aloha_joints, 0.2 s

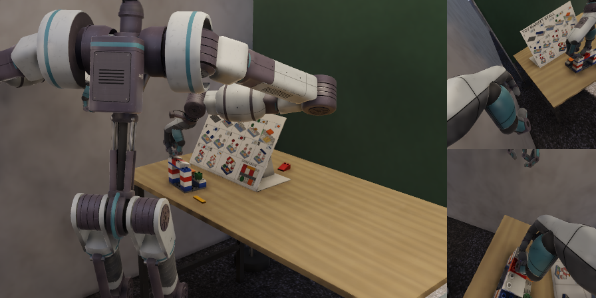R joints 74 52 -93 135 32 -56 55, 425 -25 119, -10 7 -99, 75 66 -3, 0, tips 24 42 133, 28 68 135, 9 55 93. L joints 45 72 -34 117 88 -60 -12, 560 315 241, -11 -6 -99, -68 73 3, 23, tips 24 -28 133, 25 -88 135, 8 -55 93. Torso joints 524. Base. Camera -1552 -538 826, 94 15 -32, 16 -99 0
[0.792, 1.257, -0.596, 2.047, 1.534, -1.055, -0.204, 0.20, 0.024, -0.028, 0.133, 0.025, -0.088, 0.135, 0.008, -0.055, 0.093, 1.289, 0.908, -1.621, 2.362, 0.551, -0.985, 0.960, 0.00, 0.024, 0.042, 0.133, 0.028, 0.068, 0.135, 0.009, 0.055, 0.093, 0.524, 0.000, 0.000, 0.000]

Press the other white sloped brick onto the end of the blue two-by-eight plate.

[0.792, 1.257, -0.596, 2.047, 1.534, -1.055, -0.204, 0.20, 0.024, -0.028, 0.133, 0.025, -0.088, 0.135, 0.008, -0.055, 0.092, 1.288, 0.908, -1.621, 2.362, 0.550, -0.983, 0.959, 0.00, 0.024, 0.046, 0.133, 0.028, 0.065, 0.135, 0.009, 0.055, 0.093, 0.524, 0.000, 0.000, 0.000]
